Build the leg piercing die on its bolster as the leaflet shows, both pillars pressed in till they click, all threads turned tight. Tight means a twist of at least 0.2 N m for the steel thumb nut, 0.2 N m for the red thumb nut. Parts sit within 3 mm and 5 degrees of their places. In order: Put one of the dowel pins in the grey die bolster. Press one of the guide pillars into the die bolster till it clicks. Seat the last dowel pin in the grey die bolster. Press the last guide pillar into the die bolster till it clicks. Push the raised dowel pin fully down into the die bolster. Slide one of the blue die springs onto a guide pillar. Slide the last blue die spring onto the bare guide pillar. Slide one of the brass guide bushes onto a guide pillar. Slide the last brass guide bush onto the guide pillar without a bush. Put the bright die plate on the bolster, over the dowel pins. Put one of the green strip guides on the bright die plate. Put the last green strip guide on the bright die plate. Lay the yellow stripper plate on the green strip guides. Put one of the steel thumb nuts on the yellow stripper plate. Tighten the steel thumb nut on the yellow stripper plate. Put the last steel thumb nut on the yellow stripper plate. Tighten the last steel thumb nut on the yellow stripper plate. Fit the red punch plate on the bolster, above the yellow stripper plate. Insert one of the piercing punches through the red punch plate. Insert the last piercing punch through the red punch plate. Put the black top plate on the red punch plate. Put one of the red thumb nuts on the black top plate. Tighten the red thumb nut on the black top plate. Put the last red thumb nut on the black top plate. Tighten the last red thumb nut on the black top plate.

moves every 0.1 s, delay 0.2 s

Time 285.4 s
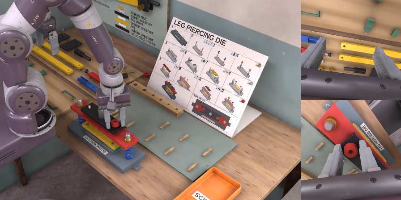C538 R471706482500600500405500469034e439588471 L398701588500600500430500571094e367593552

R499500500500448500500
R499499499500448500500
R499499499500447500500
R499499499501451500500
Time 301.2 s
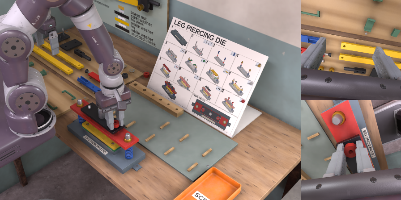C538 R471707482500600501409501458023e440589471 L398701588500600500430500571094e367593552

R499499499500553500500
R499499499500553500500
R499499499500552500500
R499499499500552500500
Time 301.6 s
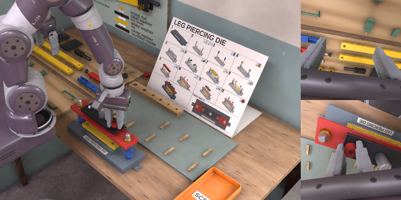C538 R471707482500600500407500536023e440589471 L398701588500600500430500571094e367593552

R499499499500553500500
R499499500499553500500
R499499500499552500500
R499499499500552500500
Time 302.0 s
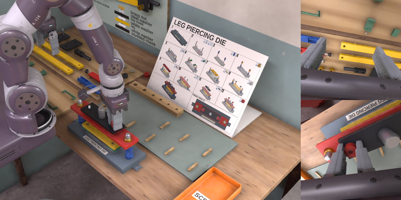C538 R471707482500600500461500592023e440589471 L398701588500600500430500571094e367593552

R499499499500553500500
R499499499500553500500
R499499499500552500500
R499499500500552500500
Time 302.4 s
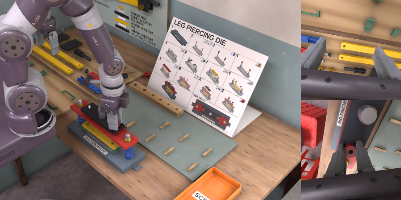C538 R471707482500600500540500592023e440589471 L398701588500600500430500571094e367593552

R499499500500553500500
R499499500500553500500
R499499500500553500500
R499499499500553500500
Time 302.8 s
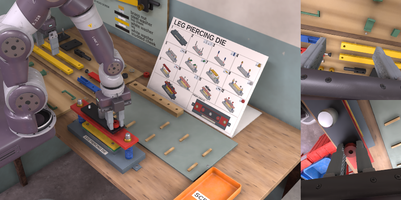C538 R471707482500600500593500536023e440589471 L398701588500600500430500571094e367593552

R499499499499554500500
R499500499499555500500
R499500500500554500500
R499500499500550500500
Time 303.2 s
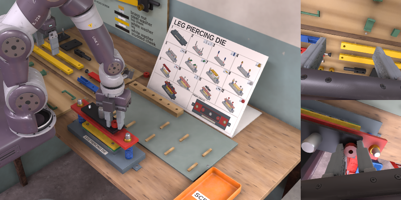C538 R471707482500600500591500458025e440589471 L398701588500600500430500571094e367593552

R499499499500531500500
R500499500500511499500
R500499500
R500499500500501500500
